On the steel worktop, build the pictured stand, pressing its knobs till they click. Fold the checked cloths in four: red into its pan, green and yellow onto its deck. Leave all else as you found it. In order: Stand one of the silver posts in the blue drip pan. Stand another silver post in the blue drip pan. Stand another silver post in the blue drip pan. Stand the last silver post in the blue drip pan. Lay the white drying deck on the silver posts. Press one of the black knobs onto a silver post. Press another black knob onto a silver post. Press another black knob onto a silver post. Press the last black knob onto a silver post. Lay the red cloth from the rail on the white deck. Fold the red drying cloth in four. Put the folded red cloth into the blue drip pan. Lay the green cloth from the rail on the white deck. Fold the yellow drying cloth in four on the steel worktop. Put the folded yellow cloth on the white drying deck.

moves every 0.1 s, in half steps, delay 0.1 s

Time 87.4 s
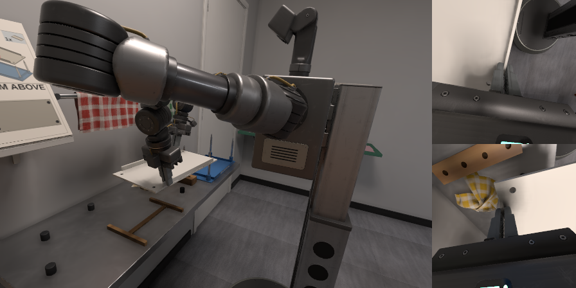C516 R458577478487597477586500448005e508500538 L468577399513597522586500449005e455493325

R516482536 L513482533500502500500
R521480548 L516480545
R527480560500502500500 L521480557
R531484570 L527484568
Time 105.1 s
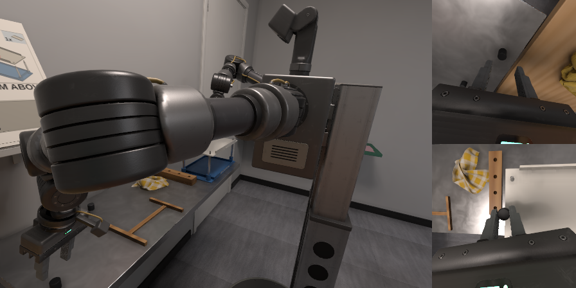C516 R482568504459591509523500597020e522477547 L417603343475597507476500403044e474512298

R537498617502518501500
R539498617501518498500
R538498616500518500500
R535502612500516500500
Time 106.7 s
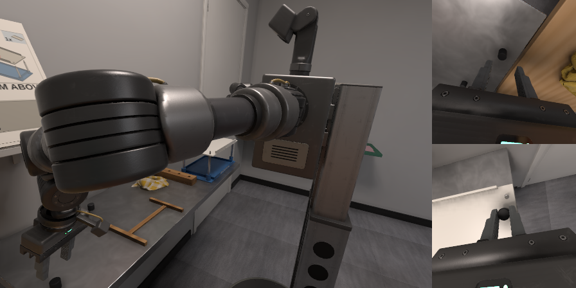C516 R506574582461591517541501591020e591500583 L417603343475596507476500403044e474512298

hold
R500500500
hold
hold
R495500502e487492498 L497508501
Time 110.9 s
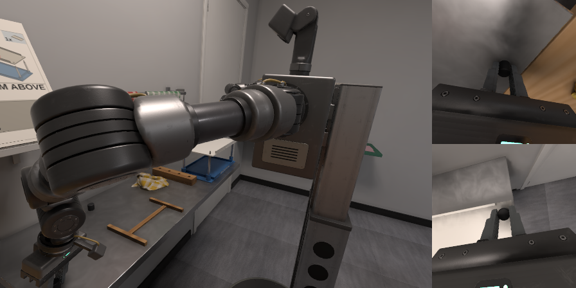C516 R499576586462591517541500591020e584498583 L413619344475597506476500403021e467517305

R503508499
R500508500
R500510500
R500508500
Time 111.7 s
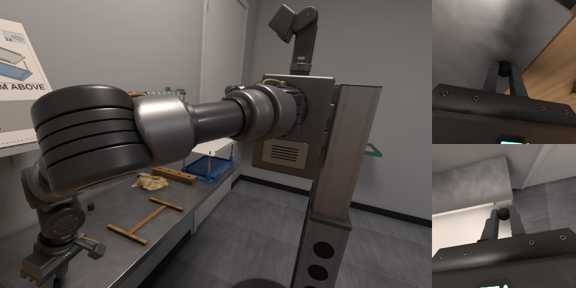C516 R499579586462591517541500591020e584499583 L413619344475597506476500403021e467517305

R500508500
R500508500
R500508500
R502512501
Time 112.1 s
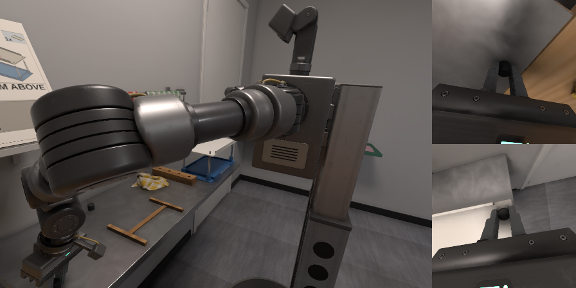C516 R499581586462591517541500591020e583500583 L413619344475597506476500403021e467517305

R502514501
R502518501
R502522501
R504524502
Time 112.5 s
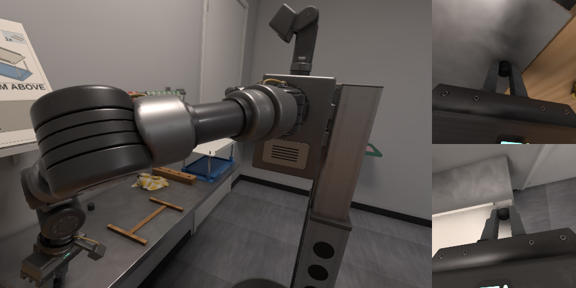C516 R499581586461590517541500591020e584501583 L413619344475597507476500403021e467516305

R504524502
hold
R503524504
hold
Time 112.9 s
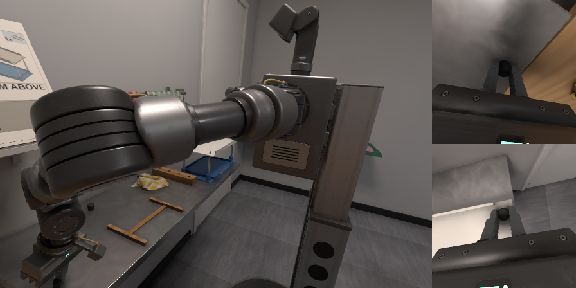C516 R499581586461590518541500591020e584501583 L413619344475597507476500403021e467517305

hold
R503522504
R503520504
R503516504
R503510504
R503506504
R504502502
R502498501
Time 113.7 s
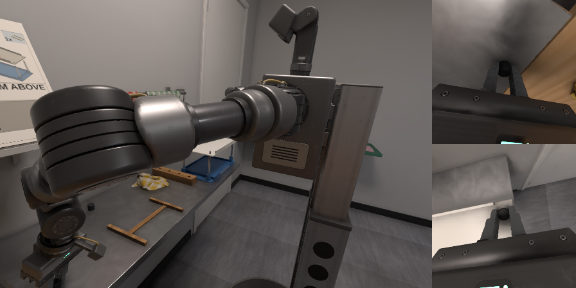C516 R499581586461591517541500591020e584501583 L413619344475597506476500403021e467517305

hold
R500496500501500498500
hold
hold
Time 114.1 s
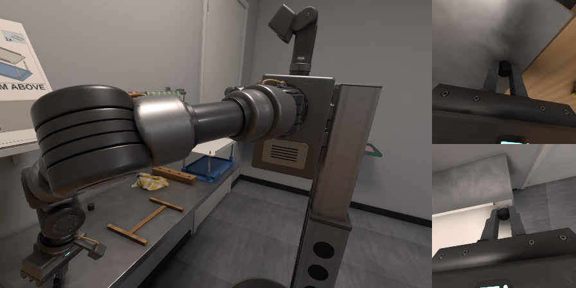C516 R499581586462591517541500591020e583501583 L413619344475597506476500403021e467517305

hold
hold
R502498501501500498514
hold
hold
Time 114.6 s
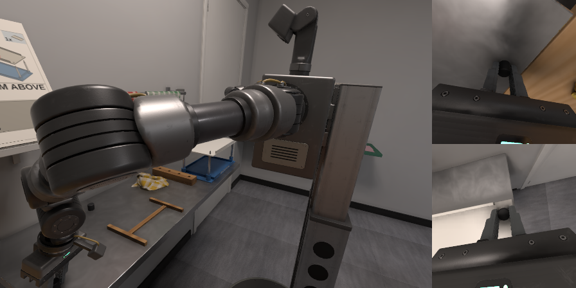C516 R499581586462591517541500591021e583500583 L413619344475597506476500403021e467517305

R501500498500500500500
hold
R500502500
hold
hold
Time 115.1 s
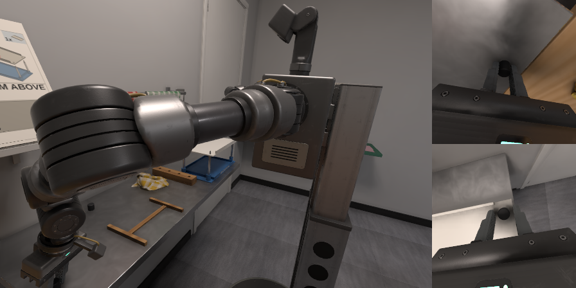C516 R499581586462591517541500591034e583500583 L413619344475597506476500403021e467517305

hold
R504490497 L500490500
R509480495 L502476501
R517462493 L502456501
R522452491 L504444506500502500500
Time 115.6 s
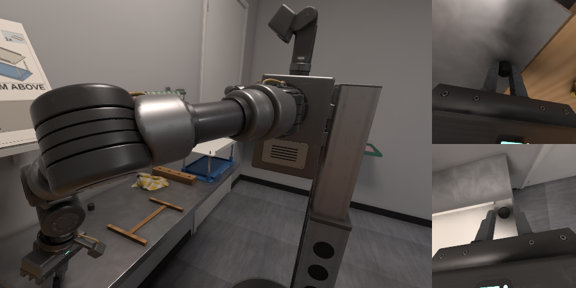C516 R500579586463591517541500591034e584500583 L413617344475597506476500403021e468516304

R521452488 L512436521500508500500
R518458486 L523434540500514500500
R513472486 L535436561498520499500
R511482486e508486497 L544440579498526499500
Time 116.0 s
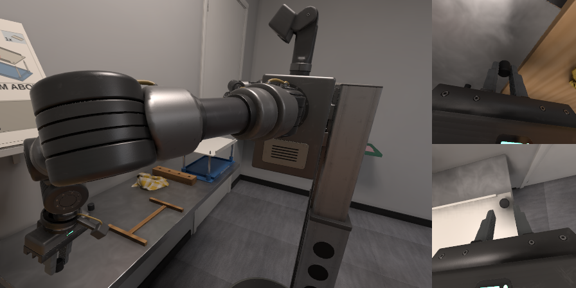C516 R504570583462591517541500591034e589497583 L415605348475596508471500404021e470512302

R509488486 L550440590500530500500e481470522
R509488486 L553442592500532500500
R510488485 L554442590501532498500
R508488484 L554444590499532497500
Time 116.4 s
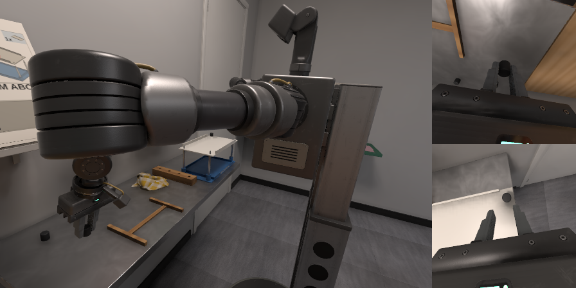C516 R506567581462591517541500591034e590495583 L424593364476596512454499411021e467507305

R506490487 L554448595501532498500
R504494491 L557456598501534498500
R503498495 L558466601500536500500
L560474602500538500500e455466576
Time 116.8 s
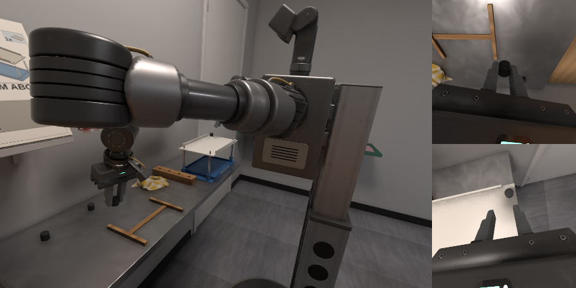C516 R507565578463591517541500591034e591495583 L435583383480596517435500424021e461501314

L562478603501540498500e457464586
L562478603501540498500
L562478603501540498500
L562480601500538500500
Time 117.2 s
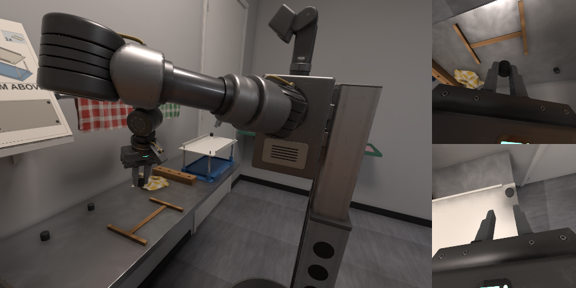C516 R507565578463591517541500591034e591494583 L447578403485597521417499444021e452494330

R500498500 L562480601500538500500
L562478601500538500500e478472611
L562478603501538498500e487470611
L561480600501538498500
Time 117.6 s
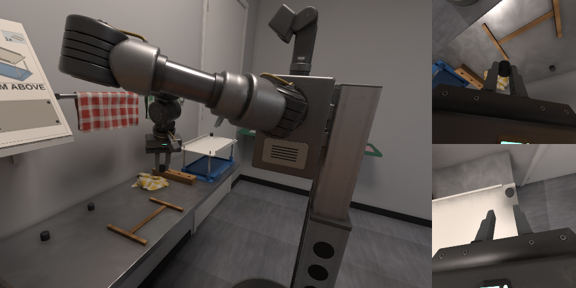C516 R507565578463591517541500591034e591494583 L460574423491597524406499467021e446490352

L559486599501534498500
L557492594500530500500
L552500590500524500500
L550506586500520500500
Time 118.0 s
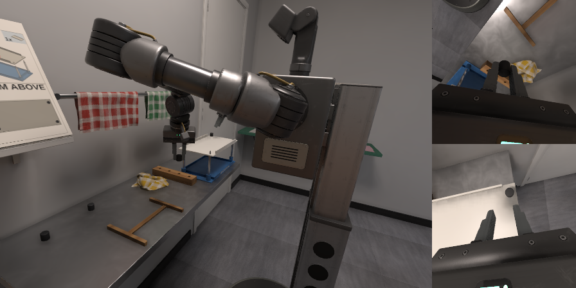C516 R507565578463591517541500591034e591494583 L471571442497597525401500490021e445486374

L548508585502518501500e516502596
L550508586502518501500e520502596
L549508588500518500500e524504594
L548508585501518498500e530508590
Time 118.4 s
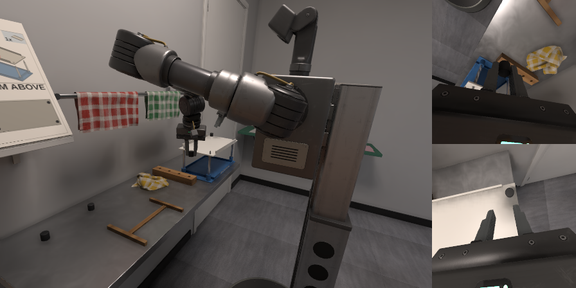C516 R507565578463591517541500591034e591494582 L481573459500597525400500503021e448486394

L550510586501518498500
L549508583502516501500
L547508582502516501500
L543508576502514501500
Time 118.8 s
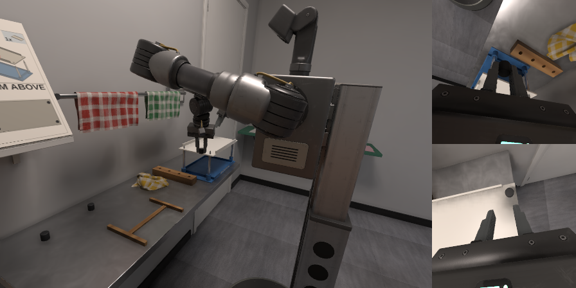C516 R507565578463591517541500591034e591494582 L491574476504597525401500515021e454488412

L534506558500512500500
L523504540500508500500
L511500519
hold
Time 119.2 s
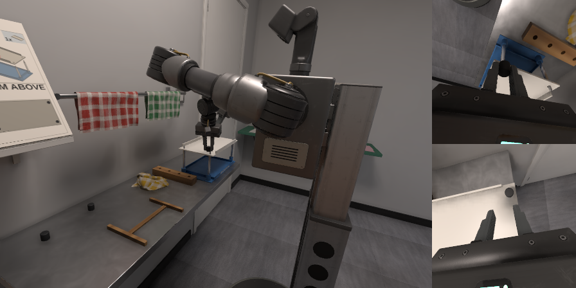C516 R507565578463591517541500591034e591494583 L498576489506597524403500524021e461490424

hold
L498500499
hold
L501500503
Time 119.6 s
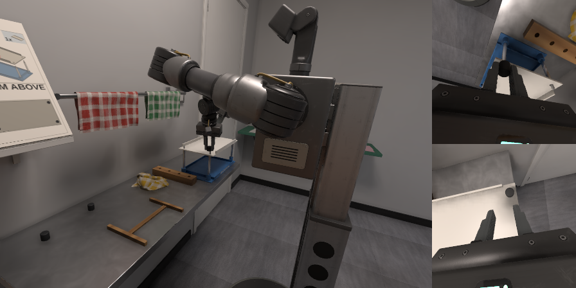C516 R507565578463591517541500591034e591494582 L498576490506597525403500524021e461490424

L502500505
L503500512
L503502521
L505502527
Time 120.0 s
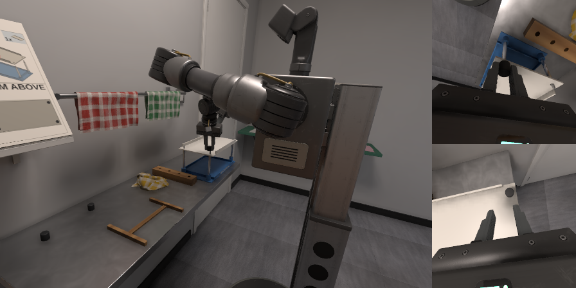C516 R507565578463591517541500591034e591494583 L498576491506597524403500524021e462490425

L506504529
L504504524
L501504516
L501502507
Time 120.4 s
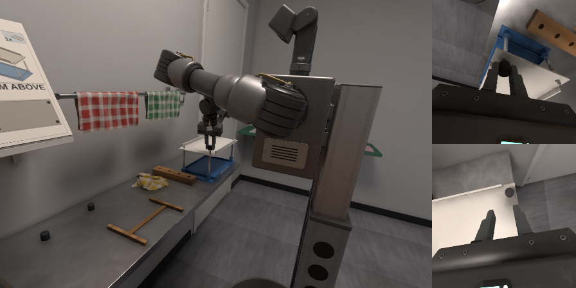C516 R507565578463591517541500591034e591494582 L499576496506597524403500524021e465491429

hold
hold
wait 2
L501502498
L501506498
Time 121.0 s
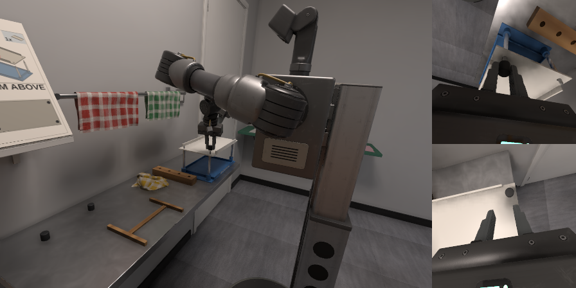C516 R507565578463591517541500591034e591494582 L499577497506597524403500524021e465491430

L501508498
L500510500
L500510500
L501510498
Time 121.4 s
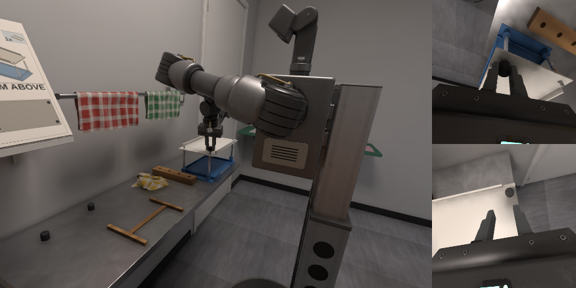C516 R507565578463591517541500591034e591494582 L499579497506597524403500524021e465492430

L501508498
L501508498
L500508500
L500510500
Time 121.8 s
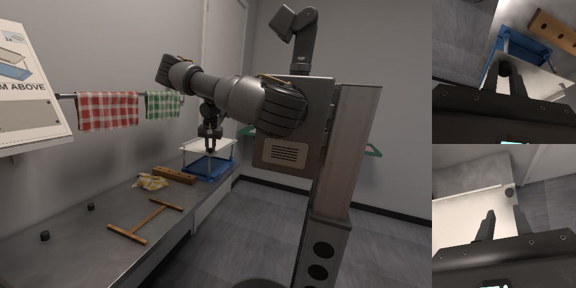C516 R507565578463591517541500591034e591494583 L500580497506597524403500524021e465494430

L500510500
L500510500
L500510500
L499512497
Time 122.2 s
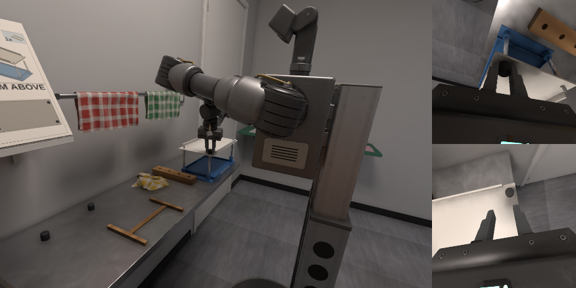C516 R507565578462591517541500591034e591494583 L500582497506597525403500524021e465495431

L499516497
L498518499
L498520499
hold
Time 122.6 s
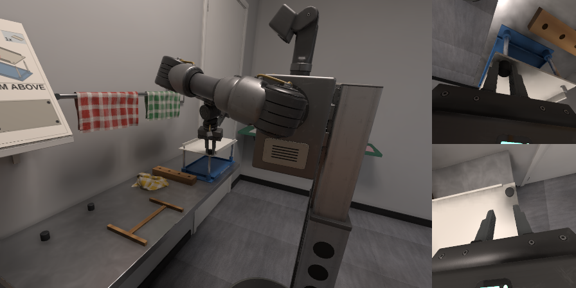C516 R507565578462591517541500591034e591494583 L500582497506597525403500524021e465495431

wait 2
L499516497
L499512497
L499508497
L498504499
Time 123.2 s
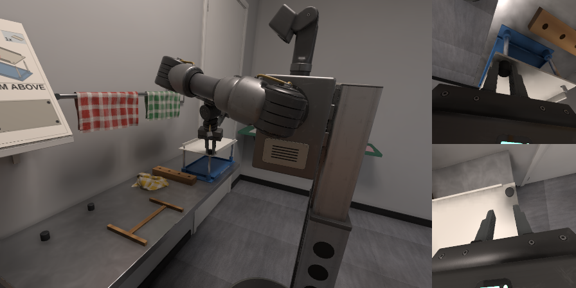C516 R507565578462591517541500591034e591494583 L500582497506597525403500524021e465495431

L498500499
hold
L499498497
hold
hold
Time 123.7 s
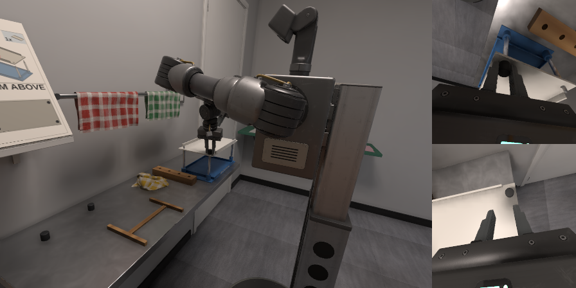C516 R507565578463591517541500591034e591494582 L499582497506597525403500524021e465495431

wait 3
L500498500500502500510
hold
hold
L501498498
hold
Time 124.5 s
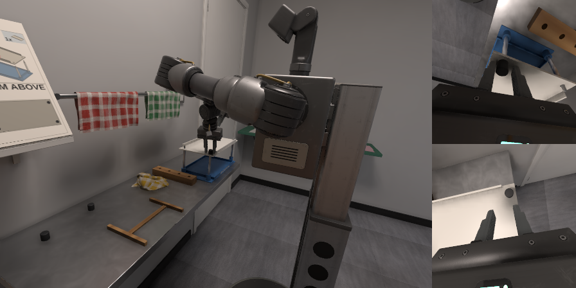C516 R507565578463591517541500591034e591494582 L499582497506597525403500525031e465495431

hold
L499490497
L499478493
L497460488500498500500
L493450479
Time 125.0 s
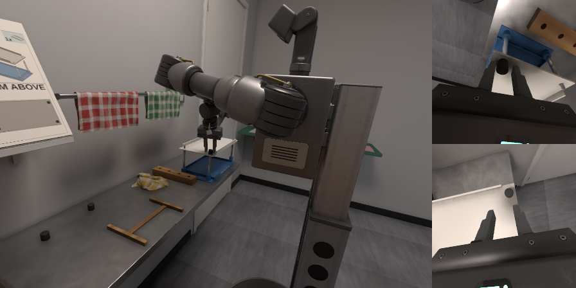C516 R507565578463591517541500591034e591494582 L499580497506597524403500525031e465494430

L480454464502492501500
L468468447503486499500
L452486428504476500500e457484428
L440500413504470500500
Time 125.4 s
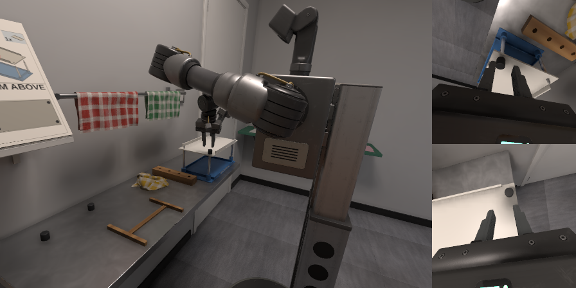C516 R507565578462591517541500591034e591494583 L496571490505596526402499520031e461488423

L432508405504468500500
L430510402504466500500
L431510403504466500500
L432510405504466500500
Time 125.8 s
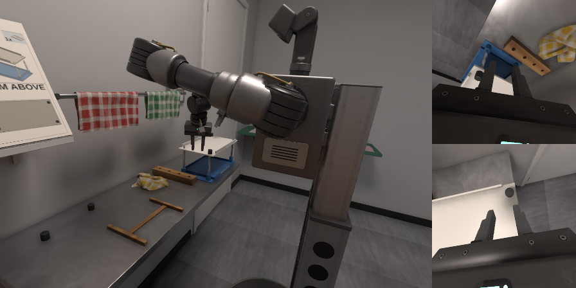C516 R507565578463591517541500591034e591494583 L483572472499595530400499498031e451488404

L432510405504468500500e473504394
L430510402504468500503e479508388
L430514404504466502500e482514389
L429522408504464502504e487526394
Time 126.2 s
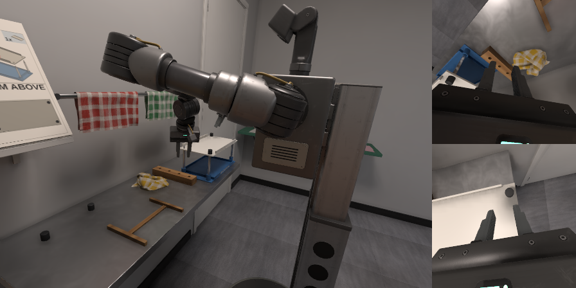C516 R507565578462591517541500591034e591494583 L470574454492594532403500476031e445489383

L428532414505464503500e494530402
L425538420505462504503
L425544422505462504500
L425546422505462504503
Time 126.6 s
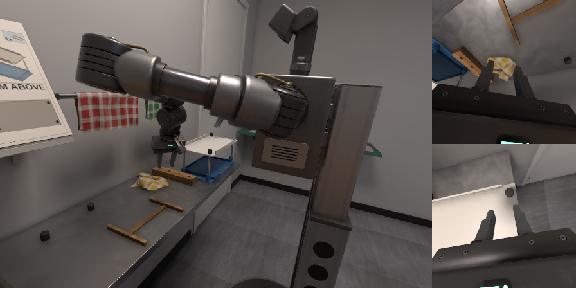C516 R507565578463591517541500591034e591494583 L455579436482593532412500452038e443495362

L425546422505462504500
L425546422504460506500
L425546422504460506500
L425546422505462507504e520532430
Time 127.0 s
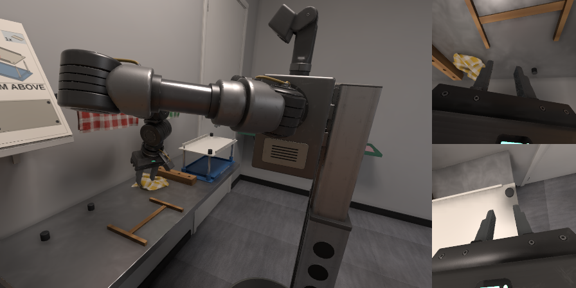C516 R507565578462591517541500591034e591494583 L440589421472591529428499431041e445504346

L425546420506462505500e522532431
L425546420506462505500
L425542426505466504500
L422538431503470504500
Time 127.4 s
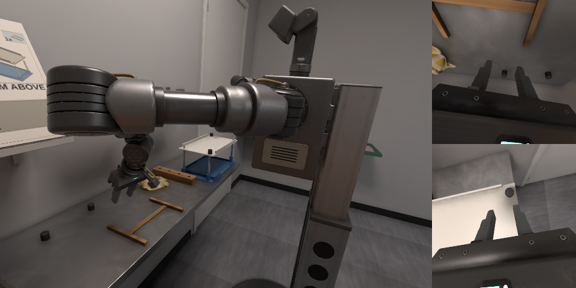C516 R507565578462591517541500591034e591495582 L425598405462589523448500414045e449512332

L420536440501476503500
L420532448501480503500
L419528452501484503500e503508493
L419526452500486500500e500506500
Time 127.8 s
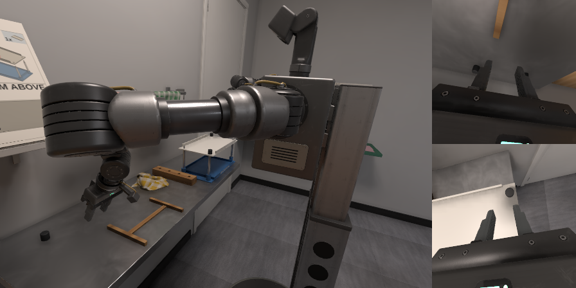C516 R507565578462591517541500591034e591495582 L410605393457588517464500407045e452517326

L421526453500488500500
L429526459500488500500
L444520469499490502500
L463512480499492502500
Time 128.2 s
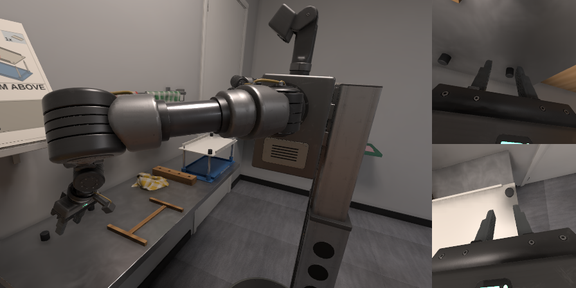C516 R507565578463591517541500591034e591494583 L394611384455589513473500404045e452519327

L480504490
hold
R494502499
hold
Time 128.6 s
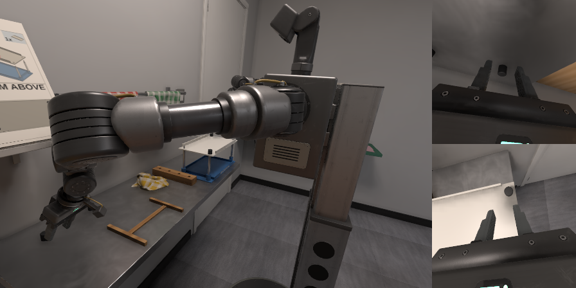C516 R508564578462591517541500591034e591494582 L390612381454588511476500403045e451520328

hold
L490504497503500504500
L487506498503500508500
L490512497504500515500
L494508499506500520500
